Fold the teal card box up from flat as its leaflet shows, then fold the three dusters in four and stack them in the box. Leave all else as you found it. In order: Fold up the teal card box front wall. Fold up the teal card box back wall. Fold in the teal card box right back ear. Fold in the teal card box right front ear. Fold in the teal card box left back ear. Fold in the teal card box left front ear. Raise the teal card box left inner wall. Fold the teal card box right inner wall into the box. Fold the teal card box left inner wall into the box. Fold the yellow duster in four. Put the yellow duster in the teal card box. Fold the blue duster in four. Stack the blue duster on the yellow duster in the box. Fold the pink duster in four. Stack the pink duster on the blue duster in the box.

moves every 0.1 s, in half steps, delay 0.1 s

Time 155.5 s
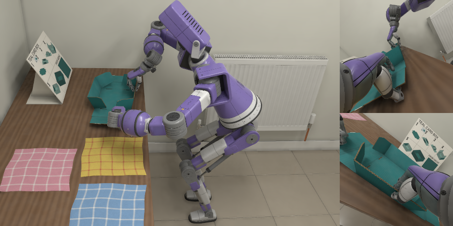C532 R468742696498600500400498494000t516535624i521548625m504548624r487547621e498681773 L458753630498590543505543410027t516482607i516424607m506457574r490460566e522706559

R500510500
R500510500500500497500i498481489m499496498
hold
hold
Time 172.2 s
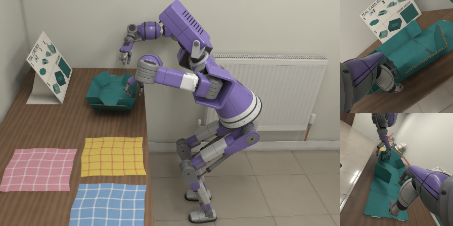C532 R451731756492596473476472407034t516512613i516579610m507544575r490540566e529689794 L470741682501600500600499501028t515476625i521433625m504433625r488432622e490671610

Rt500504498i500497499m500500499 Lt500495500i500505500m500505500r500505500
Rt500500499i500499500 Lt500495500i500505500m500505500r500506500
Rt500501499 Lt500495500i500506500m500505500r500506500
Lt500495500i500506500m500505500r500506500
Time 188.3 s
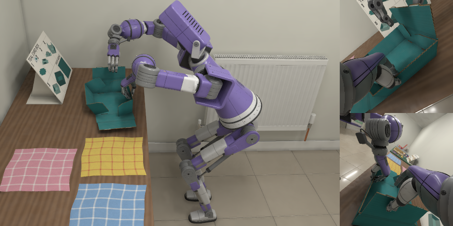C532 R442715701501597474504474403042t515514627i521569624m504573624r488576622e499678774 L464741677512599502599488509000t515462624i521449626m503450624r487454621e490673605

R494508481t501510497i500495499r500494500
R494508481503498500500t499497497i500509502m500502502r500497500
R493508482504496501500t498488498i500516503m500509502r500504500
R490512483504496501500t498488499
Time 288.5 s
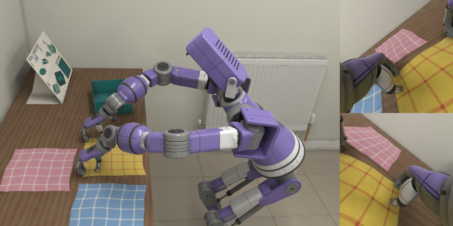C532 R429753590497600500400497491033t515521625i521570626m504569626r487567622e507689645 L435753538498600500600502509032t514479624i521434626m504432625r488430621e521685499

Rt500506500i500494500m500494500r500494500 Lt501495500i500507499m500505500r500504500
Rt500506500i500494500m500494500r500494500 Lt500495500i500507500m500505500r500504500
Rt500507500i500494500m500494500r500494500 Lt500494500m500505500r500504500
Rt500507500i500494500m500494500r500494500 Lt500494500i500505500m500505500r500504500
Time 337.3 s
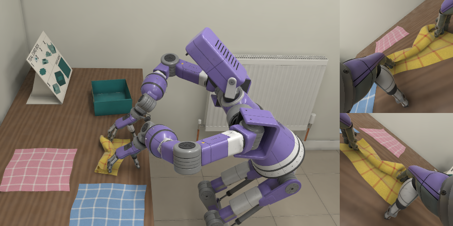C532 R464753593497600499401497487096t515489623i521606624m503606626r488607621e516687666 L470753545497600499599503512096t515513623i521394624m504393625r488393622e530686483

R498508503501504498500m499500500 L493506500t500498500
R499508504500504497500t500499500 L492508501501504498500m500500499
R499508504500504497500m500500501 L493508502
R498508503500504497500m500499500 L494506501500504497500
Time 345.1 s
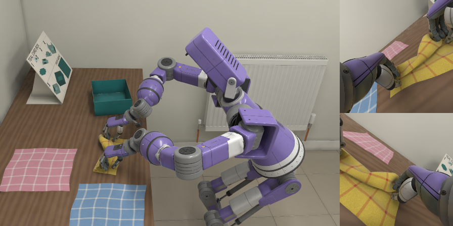C532 R450752592477597500403477501010t515535624i521560625m504560625r488560622e512690660 L456752545478597502597522492009t515465624i521441625m504441625r488440622e531690481

R499510502500500503500 L500510500
Lt500502501
Rt500498501
Lt501503501
Rt500497501 Lt501504501
Rt500496501
Rt500493501i500503500m500503500r500503500 Lt501507501i500497500m500497500r500497500
R494510501500502493500t500486501i500508500m500509500r500508500 L494510498499500494500t502514501i500491500m500492500r500492500
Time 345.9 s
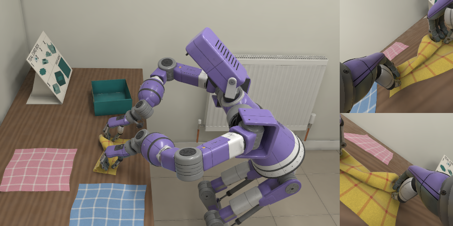C532 R450752592475597500403475501009t515536624i521560625m504560625r488561622e512691661 L456752545476597502597524492009t514464624i521441625m504440625r488440622e532691481

R492510501501502486500t500478501i500513500m500513500r500509500 L491510498498500489500t502522500i500487500m500487500r500488500
R490510500501502486500t500469500i500516500m500516500r500514500 L490510500497500488500t502530499i500484500m500486500r500485500
R493510500501502488500t500463498i500517500m500515500r500517500 L493510502498500489500t501536498i500483500m500484500r500482500
R494512501502502491500t501459496i500518500m500517500r500515501 L494512501499500492500t501540496i500483500m500483500r500486500
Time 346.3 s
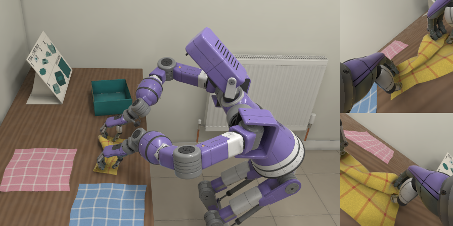C532 R449752593482598500402482502039t515522623i521576625m504576625r488574622e512690659 L454752545482598501598518492040t516479623i521424625m504425625r488425622e530689483

R494514501500502493500t501458493i500518500m500518500r500517500 L496514499499500494500t501540494i500483500m500481500r500483500
R494516501499502494500t504461490i500517500m500518500r500519499 L496516499499500494500t503538491i500484500m500481500r500482500
R494514501500502497500t505472490i500515499m500517500r500517499 L494516498499502494500t503528491i500487500m500483500r500484500
R494508501501502498500t504486493 L493510500t503513494
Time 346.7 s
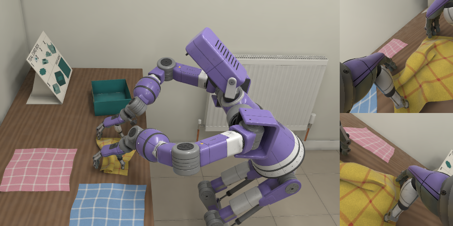C532 R447753593488599500401488504096t517475617i521600626m504599626r488598622e511690658 L453753545487599501599513492096t517525617i521402626m504401625r488402622e529688485

R494506501501500498500t500492495r500506500e498492493 L493506500498500499500t500506496i500495499r500494499
R493506500501500498500t499495497e498494493 L493506500498500499500t498503498i500497499
R493502500500502500500t497500500 L492504501t497498501
R493502500498502499500t497505503 L493502502501500498500t497492504r500499500
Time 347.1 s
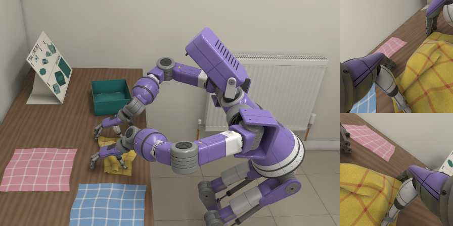C532 R446753593490599501401490504096t519470615i521604625m504607626r487606622e511689657 L452753545489599500599511491096t518531614i521395624m504394625r488394622e528688486

R492502501498502499500t497508504 L494500501t497489505
R492502501501502498500t498509504 L493502500t498488505
R492504501501502498500t498510504 L490504500500502500500t499488505
R492504501t499511504 L490506500498502499500t500487505
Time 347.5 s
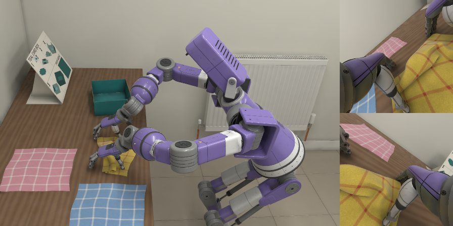C532 R445753593492600501401492506096t515478619i521604625m504607626r487607622e510689655 L451753545491600501599509491096t515521619i521395624m504394625r488393621e527688487

R492504501500502500500t499512504 L491506498t500486505
R492506501t500513504 L491506498500500500500t500485505
R490506500500502500500t501512504 L490508500t501485504
R492506501t501512504 L490508500t501486504
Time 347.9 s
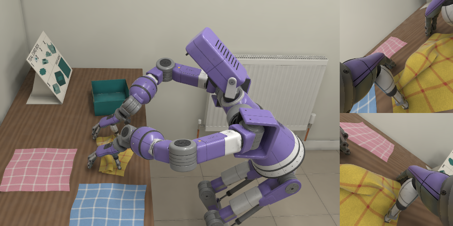C532 R444753593493600501401493507096t514484621i521604625m504607626r487607622e510689655 L449753545492600500599508490096t514515622i521395624m504394625r488393621e527688488

R490508503t502511504 L490508500499500502500
R490508503502502501500t502511503 L491510498t502489503
R490510503 L490510500t502491502
R490508503499502502500t502509503 L490510500500502500500
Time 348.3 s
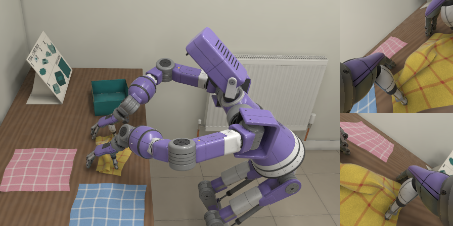C532 R443753593494600501400494508096t514489623i521604625m504607626r487607622e510689654 L448752546493600500599507490096t514508624i521395624m504394625r488393621e526688489

R490508503499502502500 L492512501t502494502
R490508503 L492510501t502495501
R492510501502502501500t502506502 L491510498t502495501
R492510501t502505501 L491510498t502496501
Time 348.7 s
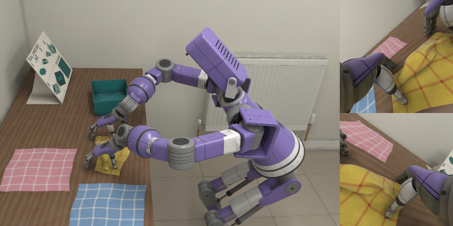C532 R441753594495600500401495509096t515491624i521604625m504607626r487607622e509689653 L447753546494600500599506489096t515508624i521395624m504394625r488393621e525688491

R492510501502502501500t502505501 L490510500t502496501
R490508503t502505501 L490510500
R490508503500502503500 L490510500500500500500
R490508503500502503500 L493510500
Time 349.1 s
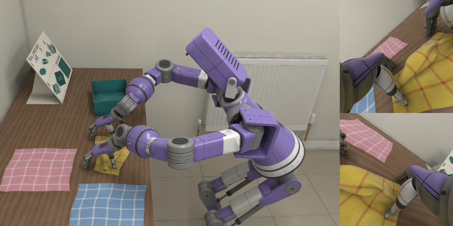C532 R440753594495600501401495510096t516489623i521604625m504607626r487607622e509689652 L445753546494600500599506489096t515511623i521395624m504394625r488393621e524688492

R490508503t501505502 L492510501
Le498500503
L496508499
R497508500
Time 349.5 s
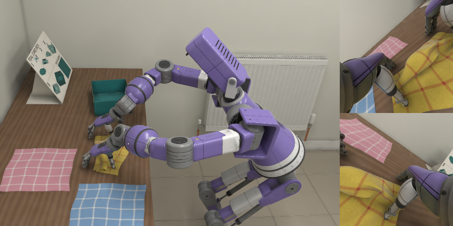C532 R439753594495600500401495511096t516488623i521604625m504607626r487607622e509690652 L444753546495600500599505489096t516511623i521395624m504394625r488393621e524688493

Rt500506502
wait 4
Lt501493501
Rt500506502 Lt501494501
Lt501495501
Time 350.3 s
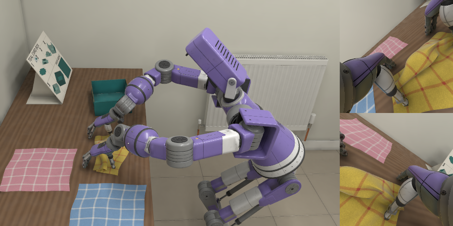C532 R439753594495600500401495511096t515488623i521604625m504607626r487607622e509690651 L444753546495600500599505489096t516511623i521395624m504394625r488393621e524688493

Lt500497500
hold
hold
hold
Rt499506502 Lt500497501
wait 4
Lt500497500
Rt499505501
hold
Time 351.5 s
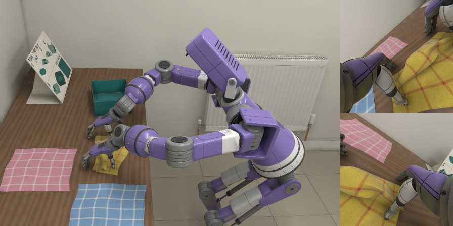C532 R438753594495600500401495511096t515488623i521604625m504607626r487607622e509690651 L444753546495600500599505489096t516510622i521395624m504394625r488393621e524688493

Rt499504501
Rt499502501
Rt499500500
Rt499499499
Rt499498499
Rt499498499
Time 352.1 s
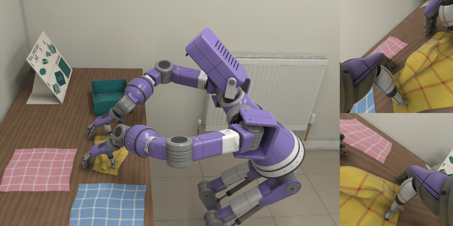C532 R438753594495600501401495511096t515487622i521604625m504607626r487607622e509690651 L444753546495600500599505489096t515510622i521395624m504394625r488393621e524688493

Rt499497499
Rt499497499
R500506500500500500500
hold
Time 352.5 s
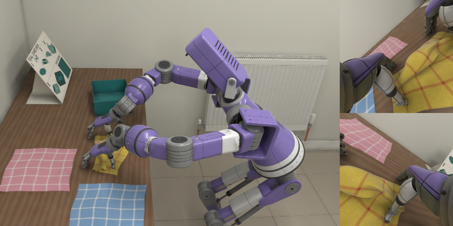C532 R438753594495600501401495511096t514483620i521604625m504607626r487607622e509690651 L444753546495600500599505489096t515510622i521395624m504394625r488393621e524688493

Rt500501500
L498504499500502503500t499487504i500503501m500503500r500504500
L501492498t500483503i500509501m500509500r500509500
Rt501502500 L504480498500502503500t500481502i500512501m500512500r500512500
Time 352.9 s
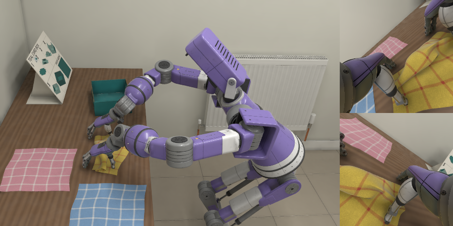C532 R438754594495600500401495511096t514482620i521604625m504607626r487607622e509690651 L444752546495600500599505488090t515503625i521399626m504398625r488398622e524688492

L506472499500502503500t500489500i500511500m500512500r500512500
L507472500500502503500t500493499i500510499m500512500r500512500
Rt501500501 L508484499502502501500t500492500i500510500m500512500r500512500
L508494499t500491500i500511500m500512500r500512500
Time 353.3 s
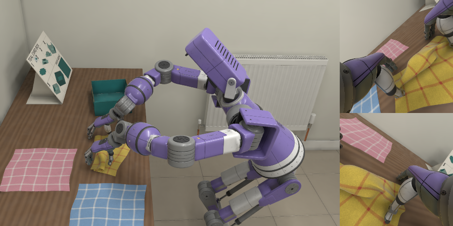C532 R438754594495600500401495511096t514483620i521604625m504607626r487607622e509690651 L446747546494600501599506487059t515488625i521414625m504414625r488414622e526686490

L508498499500502500500t500490500i500512500m500512500r500512500
Rt502500500 L508500499t500491500i500512500m500512500r500512500
Rt502501500 L508500499500502500500t500491500i500513500m500512500r500512500
Rt502502501 L507502498500502500500t500490500i500512500m500512500r500512500
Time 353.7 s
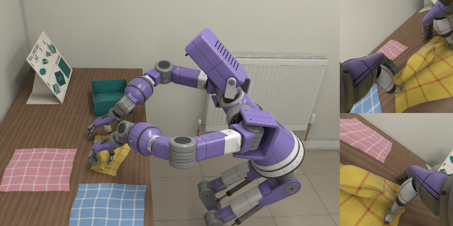C532 R438754594495600500401495511096t514482620i521604625m504607626r487607622e509690651 L448747546494600501599506486032t515477625i521430626m504430625r488429622e527685488

L507500498500502500500t500497499i500503499m500502499r500506500
L508502499500502500500t501486496i500509497m500505498r500504500
L508500499500502500500t500497500i500502500m500503500e502494497
L508500499500502500500t500493499i500504500m500503500e502494497
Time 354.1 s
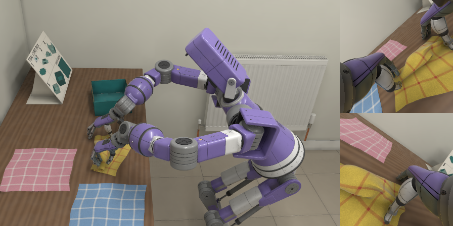C532 R438754594496600500401495511096t514482620i521604625m504607626r487607622e509690651 L449747546493600501599507484013t516466623i521439624m504437624r488437622e527685487

L508500499500502500500t501485495i499509498m500505499e504496495
L508502499500502500500t500501500i499500500m500501500e504498495
L507502498500502500500t500495499i500503499m500503500
L507502498500502500500t499511504i501494502m500498501
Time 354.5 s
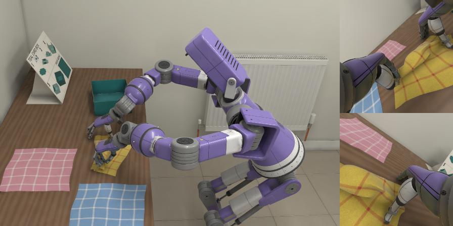C532 R438754594496600500401495511096t514482620i521604625m504607626r487607622e509690651 L451747545493600501598507483004t516460622i520443624m504440624r488437622e528684486

L510502497
L508500499500502500500
L508500499
L508500499500502500500
